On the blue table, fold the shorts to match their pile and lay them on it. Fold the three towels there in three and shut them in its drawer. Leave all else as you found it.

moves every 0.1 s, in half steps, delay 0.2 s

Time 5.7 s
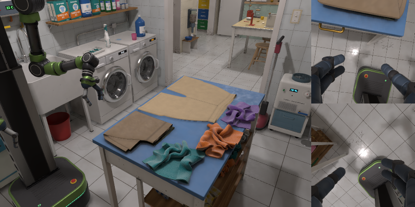C530 R335658443513599489404510473065t500458645i512541647m488541647e251619506 L410658544524595481449495414066t500542646i512459647m488459647e319619582

B522563539
B523566541
B524569542
B524571543
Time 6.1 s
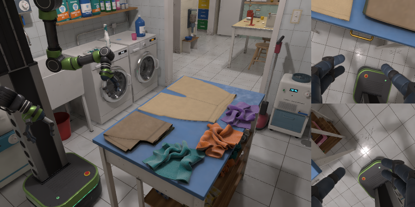C530 R369658463514599491408510463065t500458645i512541647m488541647e278619517 L432658571526595483459495409066t500542646i512459647m488459647e338619599

B524571544
B524571544
B524570544
B524569543
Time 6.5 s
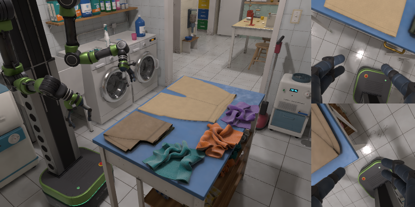C530 R411658496515599493414510450065t500458645i512541647m488541647e315619538 L458658612528595487472495404066t500542646i512459647m488459647e362619628

B523567541
B522564539
B521560537
B519556535
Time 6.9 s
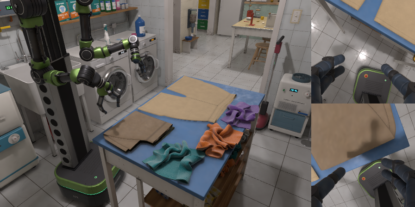C530 R438658523516599494420510441065t500458645i512541647m488541647e336619553 L473658644529595490482495402066t500542646i512459647m488459647e374619647

B518551532
B516546528
B514539525
B512533521
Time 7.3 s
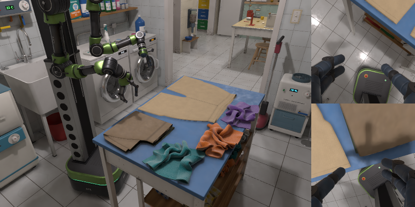C530 R461658552516599496426510434065t500458645i512541647m488541647e357619571 L483658675530595493492495400066t500542646i512459647m488459647e385619669

B510526517
B507520512
B504512507
hold
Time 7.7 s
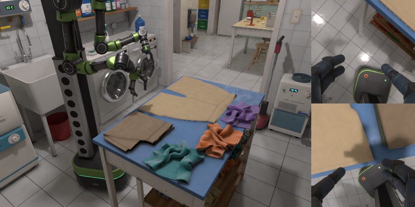C530 R473658569517599497430510429065t500458645i512541647m488541647e369619584 L488658693530595494498495400066t500542646i512459647m488459647e391619683

hold
hold
hold
hold
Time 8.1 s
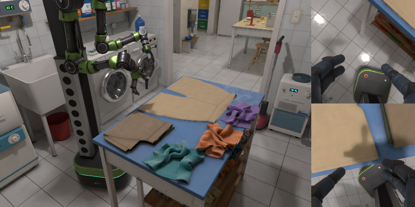C530 R474658571517599497430510429065t500458645i512541647m488541647e371619586 L488658696530595495499495400066t500542646i512459647m488459647e392619686

hold
hold
hold
hold
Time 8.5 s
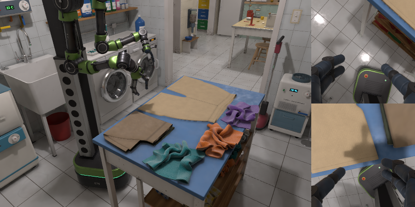C530 R474658571517599497430510429065t500458645i512541647m488541647e371619586 L488658695530595495499495400066t500542646i512459647m488459647e392619686

hold
E493500
E473502
E442504
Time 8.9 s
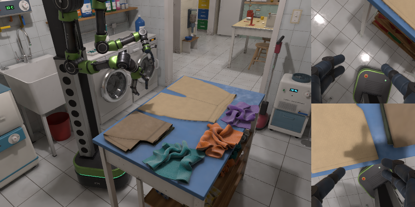C530 R474658571517599497430510429065t500458645i512541647m488541647e371619586 L488658695530595495499495400066t500542646i512459647m488459647e392619686

E408506
E378508
E357510
E346510
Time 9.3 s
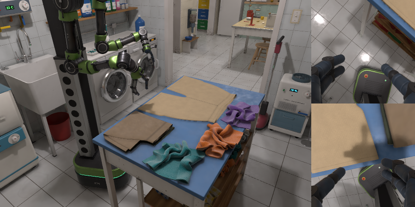C530 R474658571517599497430510429065t500458645i512541647m488541647e371619586 L488658696530595495499495400066t500542646i512459647m488459647e392619686

E347510
E359509
E383508
E415506
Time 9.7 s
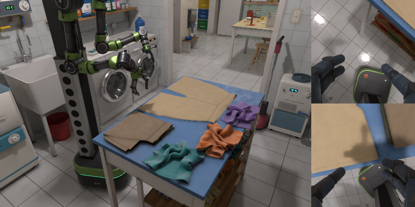C530 R474658571517599497430510429065t500458645i512541647m488541647e371619586 L488658695530595495499495400066t500542646i512459647m488459647e392619686

hold
hold
hold
hold
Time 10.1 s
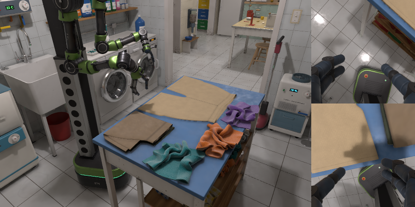C530 R474658571517599497430510429065t500458645i512541647m488541647e371619586 L488658695530595495499495400066t500542646i512459647m488459647e392619686

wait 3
B501501500
B506503500
B513508500
B522513501
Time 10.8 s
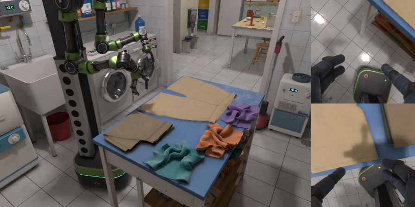C530 R474658571517599497430510429065t500458645i512541647m488541647e371619586 L488658695530595495499495400066t500542646i512459647m488459647e392619686

B531518501
B540522501
B546527501
B551530502
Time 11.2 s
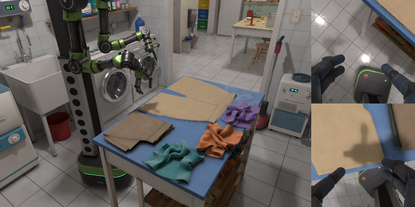C530 R484658575517598497431510429065t500458645i512541647m488541647e385619591 L499657699531595495499495400066t500542646i512459647m488459647e405619691

B556533502
B559534502
B561536502
B562536502
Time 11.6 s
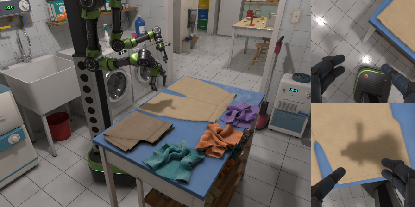C530 R506658583517599497431510428065t500458645i512541647m488541647e403619598 L520658708530595495499495400066t500542646i512459647m488459647e423619698

B562536502
B560534502
B557533501
B552530501
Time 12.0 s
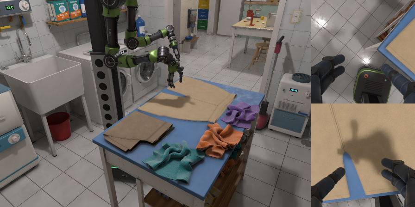C530 R534658594517599497431510428065t500458645i512541647m488541647e431619608 L547658719530595495500495400066t500542646i512459647m488459647e451619708

B547527501
B540523502
B533519501
B524515501
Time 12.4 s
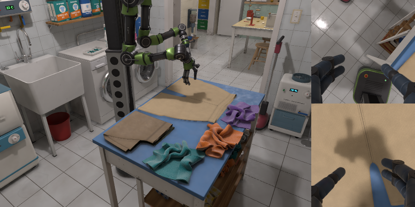C530 R559658604517599497431510428065t500458645i512541647m488541647e455619617 L571658728530595495500495400066t500542646i512459647m488459647e474619717

B516510500
hold
hold
hold
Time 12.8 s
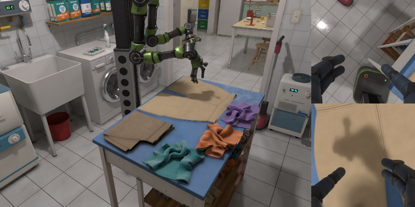C530 R571658609517599497432509428065t500458645i512541647m488541647e467619622 L583658733530595495500495400066t500542646i512459647m488459647e486619722

R511500495 L490498485501504502500i500501500m500501500 B500500500
R534502494499500503500t500501500 L488502472501508504500t500499500
R559506492499500506500t500504500i500497500m500497500 L481506450503512508500t500496500i500503500m500503500
R576508488500500507500t500502500 L473510434504516509500t500498500
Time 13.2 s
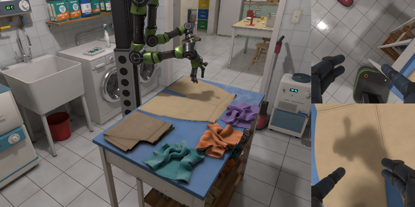C530 R570658608517598498432510428065t500458645i512541647m488541647e468619622 L582658733530595495500495400066t500542646i512459647m488459647e486619722

R587512483500502507500t500505500i500496500m500496500 L462514417503520512500t500495499i500505499m500505499
R593516482500502507500t500501500i500498500m500498500 L457518409503524512500t500499500i500502500m500502500
R595520480500502507500 L453522404503524512500
R596526482500502507500t500501500 L454528406503526512500t500499500i500501500m500501500
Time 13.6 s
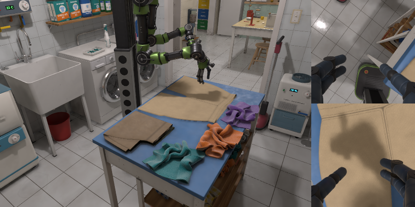C530 R582660607513599497431507428060t500461645i512538647m488538647e480620618 L579659723525597495492497400060t500539645i512462647m488462647e483618723

R594530483500502507500t500501500i500499500m500499500 L457532409503526515500t500499500i500501500m500501500
R592532483500502507500 L459536409503526515500
R589534482500500507500t500504500i500497500m500497500 L460538411503526515500t500496500i500503500m500503500
R584538483502500506500t500501500i500498500m500498500 L460540411504524514500t500499500i500501500m500501500
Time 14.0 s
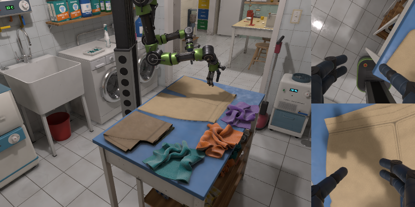C530 R600665603508600497430503429057t500463645i512537647m488537647e502617613 L571664705516599495476498403057t500538645i512463647m488463647e480618728

R580544483502500506500t500504500i500497500m500497500 L462546413506524513500t500496500i500503500m500503500
R576550484503500505500t500499500i500499500m500499500 L464552416506524513500t500500501i500501500m500501500
R567552485503500505500t500499500 L468556426507524510500t500501500
R559550487 L473554434507522510500t500501500
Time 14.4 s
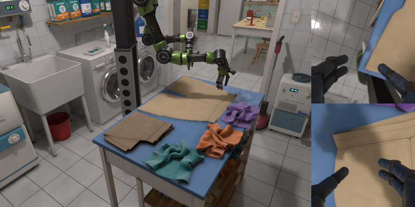C530 R614672600503600498430501429052t500466645i512535647m488535647e518612609 L564672691507600497463500407052t500535645i512465647m488465647e484618731

R544542490502500503500 L477544448504516507500
R532532493 L484534461502512506500
R517518496 L488520479
R506508498 L493510490499504503500
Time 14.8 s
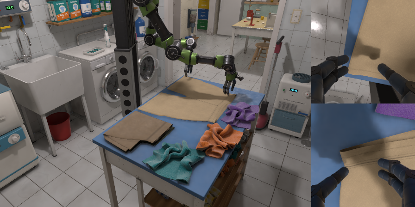C530 R623679598500600500430500429053t500464645i512535647m488535647e528607606 L561680681502600500453501412053t500536646i512466647m488466647e488619731

hold
L498498501
hold
hold
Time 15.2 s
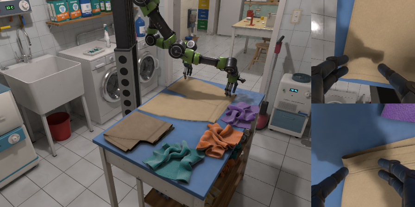C530 R625682598500600500430500429053t500464645i512535647m488535647e531604605 L559682678500600500450500413053t500536646i512466647m488466647e490619731

hold
hold
R498496501 L500498500
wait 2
R499498503 L498500501
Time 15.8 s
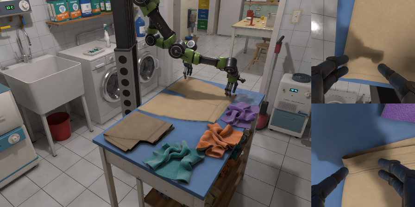C530 R625682598500600500430500429053t500464645i512535647m488535647e531604605 L559682678500600500450500413053t500536646i512466647m488466647e490619731

hold
hold
hold
R497502499 L499502503
R496506501 L499506503
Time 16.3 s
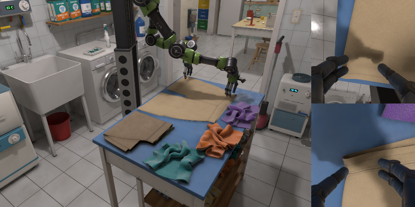C530 R626682598500600500430500429053t500464645i512535647m488535647e532604605 L560682678500600500450500413053t500536646i512466647m488466647e490619731

R496510501 L499512506
R495514503 L499516506
R495518503 L498520508
R495522503 L498522508
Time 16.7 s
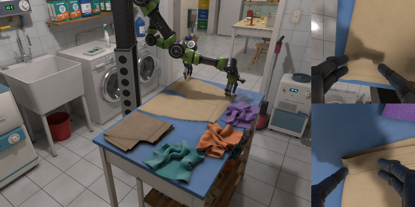C530 R625683598500600500430500429053t500464645i512535647m488535647e532604605 L560684679500600500451500413053t500536646i512466647m488466647e490619731

R495522503 L498520508
R495520503 L497518507
R495516503500502500500 L497516507
R495516503 L497516507
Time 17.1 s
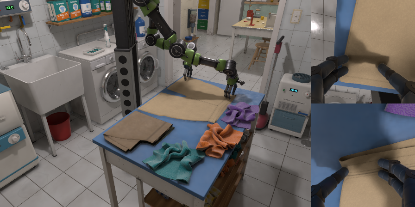C530 R625687598500600500430500429053t500464645i512535646m488535647e533603605 L560687680500600500450500413053t500536646i512466647m488466646e490619731

R495516503 Li500499500m500499500
hold
Lm500498501
Rm500499501
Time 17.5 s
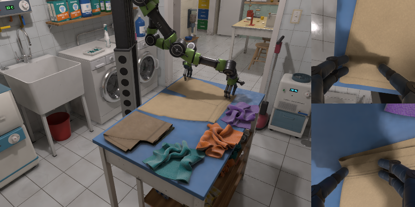C530 R625687598500600499429500429053t500464645i512535646m488535646e534603605 L560687680501600499450500413053t500537645i512466646m488466646e491619730

Ri500499501 Lt500498500i500498501
hold
R494512502 L496512505
R495508503 L496508505m500497502
R495506503t500504500i500497500m500497500 L496506505t500496500i500502500m500502501
Rt500513498i500490499m500490499 Lt500487498i500510499m500509499
Rt500522494i500483497m500483497 Lt500478494i500517496m500516496
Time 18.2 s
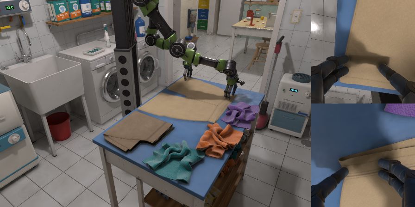C530 R625687598500600499429499429053t500464645i512535646m488535646e534603605 L560687680501600500450500413053t500537645i512466646m488467646e490619730

Rt500520494i500482497m500483497 Lt500478494i500517496m500517496
Ri500486498m500487498 Lt500485496i500513497m500513497
R496502501t500504501i500493500m500493500 L498500501t500496500i500505500m500505500
Rt500498503i500498501m500498501 Lt500501503i500501502m500501502
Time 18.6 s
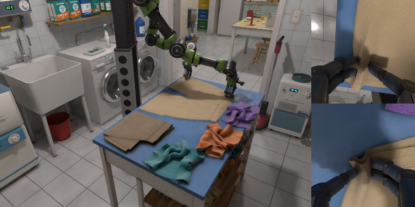C530 R625687599500600499429499429017t500485640i512520644m488520644e533603605 L560688681500600500450500413016t500516640i512482643m488482643e490619731

Rt500497503 Lt500503503i500499502m500499502
Rt500497502i500501501m500501501 Lt500503503i500498502m500498502
Rt500498502i500501502 Lt500503502m500498502
Rt500496502i500503502m500503502 Lt500504502i500496502m500496502
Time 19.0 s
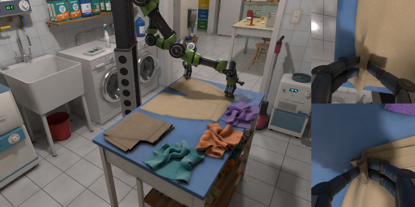C530 R625687598500600500429500429015t500484643i512517644m488517644e533603605 L560687681500600500450500413014t500516643i512485645m488485644e490619731

Rt500492502i500507502m500507502 Lt500508502i500492502m500492502
Rt500490502i500509502m500509502 Lt500510502i500490502m500490502
Rt500491501i500510501m500509501 Lt500510501i500490501m500490501
Rt500492500i500509501m500508501 Lt500508501i500491501m500491501
Rt500494500i500508501m500507501 Lt500507501i500493501m500492501
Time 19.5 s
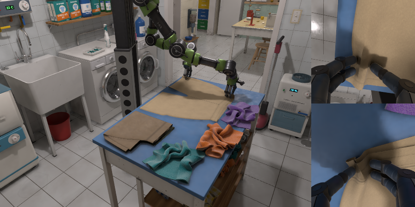C530 R625687599500600500429500429030t500475645i512522646m488522646e533603605 L560687681500600500450500413029t500524645i512478646m488478646e490619731

Ri500507501m500506501 Li500494501
Rt500502500i500501501m500501501 Lt500500501i500500501m500499501
Rt500509498i500494499m500494499 Lt500493498i500505499m500504499
Rt500521493i500485496m500485496 Lt500483495i500512497m500512497
Rt500529487i500477492m500477492 Lt500478491i500517495m500517495
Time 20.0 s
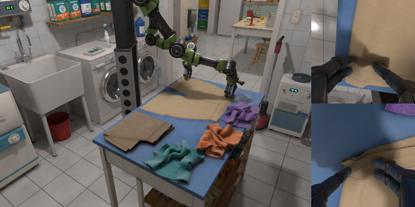C530 R625687598500600500429500429037t500472645i512526646m488526646e533603605 L560687681500600500450500413036t500527645i512474646m488474646e490619731

Rt500520492i500483495m500482495 Lt500485495i500513497m500513497
Rt500506499i500492499m500492499 Lt500496500i500505500m500505500
Rt500502502i500496501m500496501 Lt500501502m500500501
Rt500499502i500499501m500500501 Lt500503503i500499501m500498502
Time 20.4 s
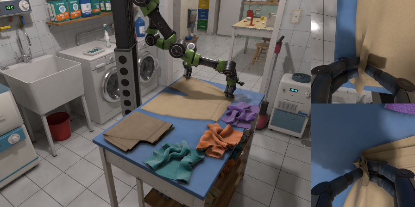C530 R625688598500600500429500429002t500492639i512511642m488511642e532604605 L560688680500600500450500413004t500509640i512487643m488488643e490619731

Rt500492504i500505502m500506502 Lt500508503i500495502m500494502
R498502501t500488505i500509503m500510503 Lt500510504i500492503m500492503
Rt500489504i500510503m500510503 Lt500510503i500491503m500491503
Rt500491503i500510503m500510503 Lt500509502i500492502m500492502
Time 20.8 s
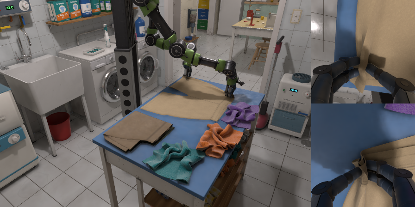C530 R625687598500600500429500429006t500488642i512512644m488512644e532603605 L560687681500600500450500413009t500513643i512487644m488487644e490619731

Rt500493501i500508502m500508502 Lt500507502i500493502m500493502
Ri500507502m500507502 Lt500506502m500494502
Rt500499500i500503501m500503501 Lt500500501i500500501m500499501
Rt500509498i500496499m500495499 Lt500493498i500505499m500505499
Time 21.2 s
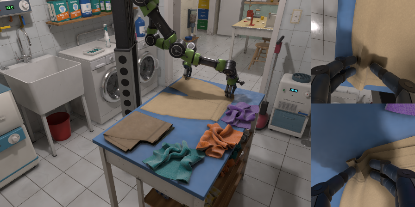C530 R625687599500600500429500429025t500477646i512520646m488520646e533603605 L560687681500600500450500413025t500522645i512480646m488480646e490619731

Rt500518494i500488497m500488497 Lt500485494i500512496m500511496
Rt500525489i500482493m500482493 Lt500481492i500515495m500514495
Rt500518492i500486495m500486495 Lt500489496i500510497m500509498
Rt500506498i500494498m500494498 Lt500497500i500504500m500503500
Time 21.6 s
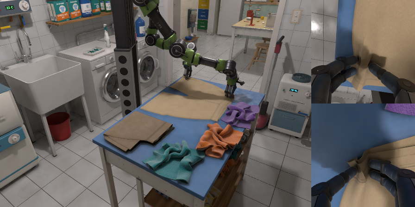C530 R625687598500600500429500429008t500488642i512514644m488513644e533603605 L560687681500600500450500413009t500513642i512486644m488486644e490619731

Rt500505499i500495499m500495499 Lt500497500i500505499m500503500
hold
Rt500513494i500488496m500488496 Lt500490496i500510496m500509497
Rt500517491i500485494m500485494 Lt500489495i500511496m500510497
Rt500521488i500482492m500482492 Lt500481490i500518492m500516493
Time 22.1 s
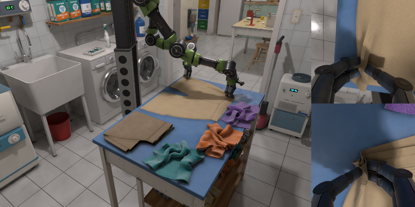C530 R625687598500600500429500429003t500491641i512511644m488511644e532603605 L560687680500600500450500413002t500509642i512489644m488490644e490619731

Rt500522487i500481492m500481491 Lt500480488i500520491m500518491
Lt500481489i500520491m500518491
Lt500481489m500518491
Li500520490m500518491
hold
hold
Lm500518491
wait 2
R497498499502500499500 L496494498497500499500
R493494497501500497500 L493484493494500499500
R491488494501500494500 L486472486491500497500t500480489
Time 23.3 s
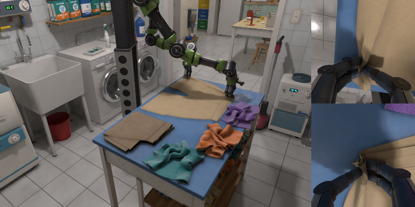C530 R625687598500600500429500429001t500491641i512510644m488510644e532603605 L560687680500600500451500413000t500505640i512492644m488492644e490619731

R489480491501500494500m500481491 L482460481488500496500
R488474486502500492500 L478450474485500496500t500480488m500519490
R487470484502500492500 L476444471482500495500
R485470484502500492500i500482491 L474442467482500495500
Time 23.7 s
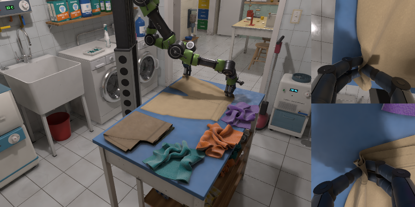C530 R624686598502600500429502429001t500491641i512509644m488510644e530605605 L558684678501600496451497413000t500504640i512492645m488492644e488619732

R485470484502500492500 L472444465481500493500
R483470482502500492500 L472444465481500493500
R483472482502500492500 L472446466481500493500
R485470481502500492500 L471444464482500495500
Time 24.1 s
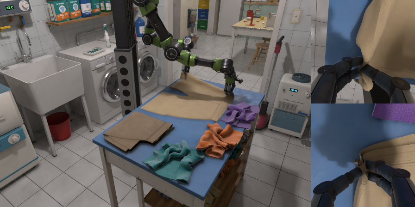C530 R622681595507600501429506429001t500491641i512509644m488510644e524608605 L555675673505599487451491414000t500504640i512492645m488492644e483618734

R483472482502500492500 L469446463484500494500
R484470479502500492500 L469446460486500493500
R482472481502500492500 L467448462486500493500
R483472478500500493500 L469448460486500493500
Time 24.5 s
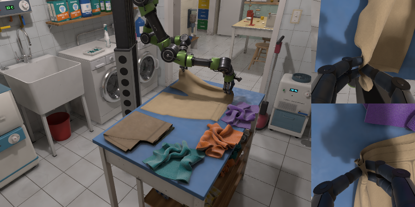C530 R620676592511599502430510430001t500491641i512509644m488510644e520611605 L550666667508597477450484415000t500504640i512492645m488492644e480617738

R483472478502500492500 L469450460486500493500
R481472479502500492500 L466450460486500493500
R481472479502500492500 L465452458486500493500
R482474476502500492500 L464452457483500492500
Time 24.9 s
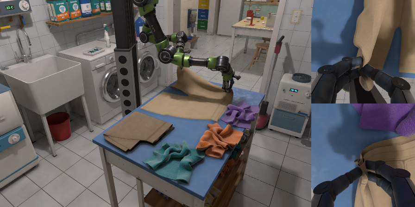C530 R617672588516599503430513430001t500491641i512509644m488510644e515612605 L545657660512595470449480416000t500504640i512492645m488492644e478616742

R480476477502500492500 L466454455485500491500
R481476474502500492500 L464456457487500492500
R481476474501500490500 L465458454489500491500
R478478474501500490500 L462460453489500491500
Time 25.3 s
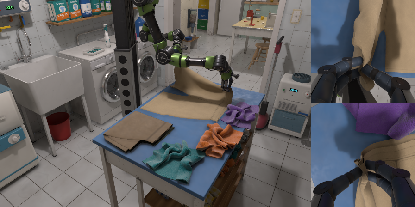C530 R614667584521598504431518430001t500491641i512509644m488510644e511614604 L540648651517591461448475418000t500504640i512492645m488492644e478615748

R478480474501500490500 L464460452491498489500i500521489
R477480472501500490500 L461462452491498489500
R477480469501500490500 L462462450491498489500
R476482471502500489500 L462464450491500489500
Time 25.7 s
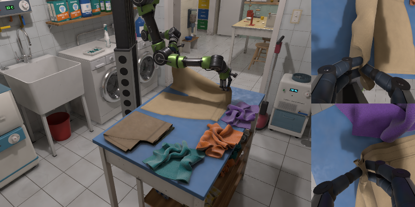C530 R611664580526596505432522430001t500491641i512509644m488510644e508615604 L535643644522588457448474419000t500504640i512492645m488492644e481615750

R477482469502500489500 L462466450491500489500
R477484472502500492500 L464468452492500491500
R480486473502500492500 L466472455492498491500
R481490479 L472478465
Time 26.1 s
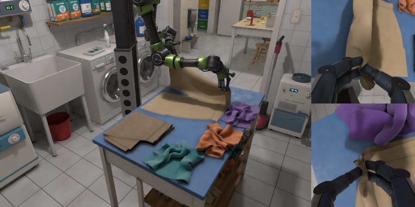C530 R608661575531595506434526430001t500491641i512509644m488510643e504616604 L529637636527584454447473420000t500504640i512492645m488492644e487616751

R487492484501500494500 L479484476496500493500
R492494491 L486488486
L491494494
hold
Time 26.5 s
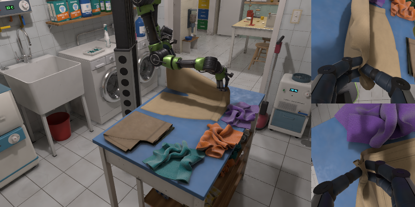C530 R605659571535593507435530430001t500491641i512509644m488510643e502616603 L525633629531581451446473420000t500504640i512492645m488492644e492617749

hold
hold
hold
hold
